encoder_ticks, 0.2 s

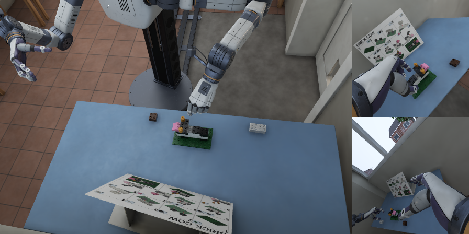R joints 36 18 -7 112 75 -72 60, 538 -48 341, -19 96 -19, 98 19 -3, 96, tips 15 -12 123, 21 106 124, 4 106 125, -13 107 122, -28 104 102. L joints 103 116 -104 121 90 -51 5, 376 481 163, 5 -16 -99, -100 2 -6, 29, tips 15 -16 125, 15 -77 126, 7 -44 74, -10 -40 66, -22 -39 59. Torso joints 615. Base. Camera 838 742 1002, -40 -31 -86, -48 87 -9
2455,2248,1963,3319,2902,1230,2725,96,15,-12,123,21,106,124,4,106,125,-13,107,122,-28,104,102,3225,3372,866,3426,3068,1471,2110,29,15,-16,125,15,-77,126,7,-44,74,-10,-40,66,-22,-39,59,615,0,0,2048

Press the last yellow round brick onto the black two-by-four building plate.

2457,2248,1963,3319,2902,1229,2727,96,15,-12,123,21,106,124,4,106,125,-13,107,122,-28,104,102,3219,3320,846,3445,3007,1490,2112,23,15,-20,125,15,-71,126,6,-43,73,-10,-40,66,-21,-39,59,614,0,0,2048
